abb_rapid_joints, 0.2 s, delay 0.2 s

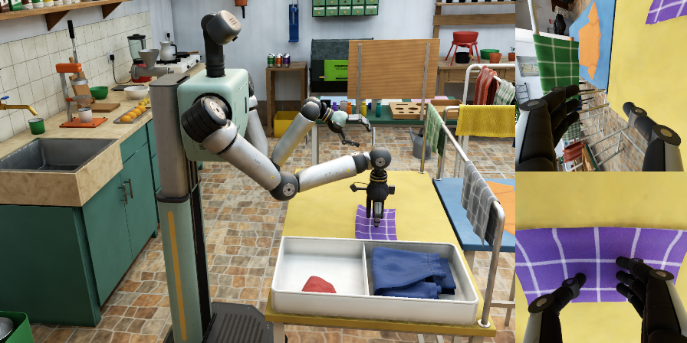R joints 37 -14 -29 64 32 -105 -93, 608 19 30, -1 2 -100, -5 100 2, 44, tips 0 -32 145, 23 30 147, 0 30 146, -23 30 147. L joints 15 -9 11 136 74 -91 -88, 554 334 241, 86 0 -50, -50 0 -86, 66, tips 0 42 145, 23 -40 147, 0 -41 147, -23 -41 147. Torso joints 745. Base. Camera 504 -1614 869, -18 91 -37, 98 18 -4
T_ROB_R: MoveAbsJ [37.1,-14.3,-28.6,64.4,32.0,-105.0,-92.5], vmax, fine, tool0;
T_ROB_R: g_MoveTo 44.1;
T_ROB_R: Set_thumb [0.0,-31.8,144.9];
T_ROB_R: Set_index [23.0,30.4,146.9];
T_ROB_R: Set_middle [0.0,30.0,146.4];
T_ROB_R: Set_ring [-23.0,30.3,147.0];
T_ROB_L: MoveAbsJ [14.6,-8.8,10.5,136.4,74.0,-91.5,-87.8], vmax, fine, tool0;
T_ROB_L: g_MoveTo 65.6;
T_ROB_L: Set_thumb [0.0,42.3,145.0];
T_ROB_L: Set_index [23.0,-40.5,146.6];
T_ROB_L: Set_middle [0.0,-41.0,146.6];
T_ROB_L: Set_ring [-23.0,-41.1,146.7];
Set_torso [744.8];
Set_base [0.0,0.0,0.0];

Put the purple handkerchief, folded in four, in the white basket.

T_ROB_R: MoveAbsJ [37.8,-14.5,-29.9,63.0,37.2,-104.8,-96.6], vmax, fine, tool0;
T_ROB_R: g_MoveTo 43.8;
T_ROB_R: Set_thumb [0.0,-32.1,144.9];
T_ROB_R: Set_index [23.0,30.3,146.7];
T_ROB_R: Set_middle [0.0,30.6,146.1];
T_ROB_R: Set_ring [-23.0,30.6,146.6];
T_ROB_L: MoveAbsJ [14.5,-8.6,10.4,136.4,73.9,-91.5,-87.4], vmax, fine, tool0;
T_ROB_L: g_MoveTo 65.9;
T_ROB_L: Set_thumb [0.0,42.9,145.0];
T_ROB_L: Set_index [23.0,-40.6,146.6];
T_ROB_L: Set_middle [0.0,-41.3,146.6];
T_ROB_L: Set_ring [-23.0,-41.5,146.7];
Set_base [0.0,-0.1,0.0];
